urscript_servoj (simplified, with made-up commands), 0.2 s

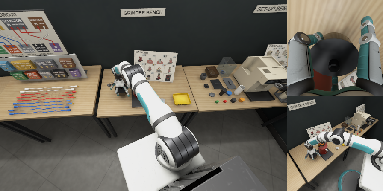R joints -4 79 52 0 49 54, 748 50 82, 0 0 -100, 64 -77 0, 105, tips 0 -63 146, 97 -31 142, 35 47 147, -36 48 147, -91 -30 144. Torso joints 831. Base. Camera 11 158 1007, 52 -24 -82, -41 -91 0
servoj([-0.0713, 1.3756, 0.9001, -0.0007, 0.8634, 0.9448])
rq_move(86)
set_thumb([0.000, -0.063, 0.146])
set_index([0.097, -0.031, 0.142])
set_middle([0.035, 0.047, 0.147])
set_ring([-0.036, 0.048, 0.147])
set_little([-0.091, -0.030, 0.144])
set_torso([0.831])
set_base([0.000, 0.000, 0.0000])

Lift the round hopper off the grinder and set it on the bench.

servoj([-0.0711, 1.3817, 0.8946, -0.0004, 0.8613, 0.9443])
rq_move(106)
set_thumb([0.000, -0.064, 0.146])
set_index([0.096, -0.031, 0.142])
set_middle([0.035, 0.048, 0.147])
set_ring([-0.036, 0.049, 0.147])
set_little([-0.092, -0.030, 0.144])
